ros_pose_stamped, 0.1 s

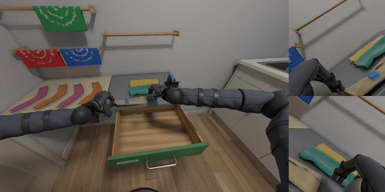R 615 -48 867, 38 22 -90, 87 24 42, 26, tips 15 26 124, 24 67 125, 6 67 126, -10 40 66, -21 39 59. L 578 198 859, 57 -15 -81, -80 10 -59, 0, tips 15 -39 125, 22 -51 126, 4 -51 125, -13 -60 121, -28 -49 109. Base. Head 0 39. Camera 136 0 1256, 78 0 -63, 0 -100 0
right_pose: {position: {x: 0.6146, y: -0.0478, z: 0.8669}, orientation: {x: 0.581, y: 0.783, z: 0.203, w: 0.089}}
right_gripper: {position: 0.0261}
right_thumb: {thumb_x: 0.0151, thumb_y: 0.0262, thumb_z: 0.1241}
right_index: {index_x: 0.0238, index_y: 0.0672, index_z: 0.1255}
right_middle: {middle_x: 0.0063, middle_y: 0.0674, middle_z: 0.1255}
right_ring: {ring_x: -0.0096, ring_y: 0.0401, ring_z: 0.0660}
right_little: {little_x: -0.0210, little_y: 0.0391, little_z: 0.0594}
left_pose: {position: {x: 0.5784, y: 0.1981, z: 0.8586}, orientation: {x: -0.619, y: 0.720, z: -0.256, w: 0.179}}
left_gripper: {position: 0.0000}
left_thumb: {thumb_x: 0.0153, thumb_y: -0.0387, thumb_z: 0.1251}
left_index: {index_x: 0.0217, index_y: -0.0511, index_z: 0.1259}
left_middle: {middle_x: 0.0042, middle_y: -0.0509, middle_z: 0.1255}
left_ring: {ring_x: -0.0125, ring_y: -0.0604, ring_z: 0.1210}
left_little: {little_x: -0.0280, little_y: -0.0489, little_z: 0.1091}
base: {forward: 0.0000, left: 0.0000, turn_left: 0.000}
head: {pan: -0.001, tilt: 0.681}

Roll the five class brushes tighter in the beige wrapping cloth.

right_pose: {position: {x: 0.6147, y: -0.0479, z: 0.8670}, orientation: {x: 0.581, y: 0.783, z: 0.203, w: 0.088}}
right_thumb: {thumb_x: 0.0151, thumb_y: 0.0263, thumb_z: 0.1241}
right_index: {index_x: 0.0240, index_y: 0.0669, index_z: 0.1252}
right_middle: {middle_x: 0.0063, middle_y: 0.0675, middle_z: 0.1255}
right_ring: {ring_x: -0.0097, ring_y: 0.0404, ring_z: 0.0654}
right_little: {little_x: -0.0216, little_y: 0.0390, little_z: 0.0593}
left_pose: {position: {x: 0.5822, y: 0.1992, z: 0.8655}, orientation: {x: -0.624, y: 0.726, z: -0.237, w: 0.164}}
left_thumb: {thumb_x: 0.0163, thumb_y: -0.0547, thumb_z: 0.1196}
left_index: {index_x: 0.0203, index_y: -0.0410, index_z: 0.1221}
left_middle: {middle_x: 0.0045, middle_y: -0.0465, middle_z: 0.1233}
left_ring: {ring_x: -0.0125, ring_y: -0.0608, ring_z: 0.1209}
left_little: {little_x: -0.0279, little_y: -0.0489, little_z: 0.1091}
base: {forward: -0.0001, left: 0.0000, turn_left: 0.000}
